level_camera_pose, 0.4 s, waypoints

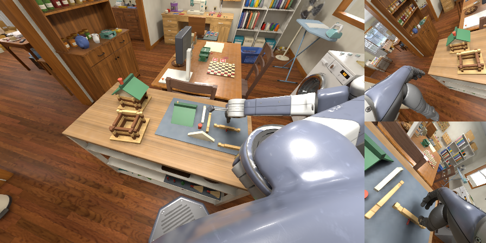R 262 531 447, 19 98 2, 24 -6 97, 23, tips 15 28 124, 24 65 125, 6 66 126, -10 40 66, -22 39 59. L -473 218 161, 0 100 0, 47 0 -88, 96, tips 15 12 123, 21 -106 124, 4 -106 125, -13 -107 122, -28 -104 102. Base. Head -28 51. Camera 646, 0 78 62, 100 0 0
R566633362519598502524494597023t500500500i500500500m500500500r500500500l500500500 L382554290500600500547500412096t500500500i500500500m500500500r500500500l500500500 B500500500 E500500

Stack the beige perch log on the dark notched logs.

R574644361520598502524493597023r500500499 L382555290 E501500
